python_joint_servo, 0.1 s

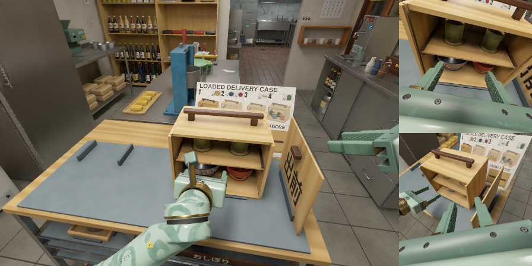R joints 53 54 -17 132 -137 92 -12, 493 -207 1159, 69 50 -53, 62 -78 8, 36. L joints 33 10 -47 118 6 -95 -107, 545 50 989, 93 -6 -37, -7 -100 -1, 82. Torso joints 315. Base. Head 9 33. Camera 163 13 1371, 83 12 -55, 15 -99 0
right.servo_j([0.931, 0.951, -0.304, 2.305, -2.400, 1.599, -0.206])
right.gripper.move(0.036)
left.servo_j([0.581, 0.177, -0.826, 2.067, 0.111, -1.654, -1.867])
left.gripper.move(0.082)
torso.move(0.315)
base.move(0.000, 0.000, 0.000)
head.move(0.150, 0.579)

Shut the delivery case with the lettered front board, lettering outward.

right.servo_j([1.007, 0.934, -0.420, 2.292, -2.566, 1.688, -0.078])
left.servo_j([0.530, 0.314, -0.701, 2.208, 0.336, -1.702, -1.943])
head.move(0.149, 0.581)
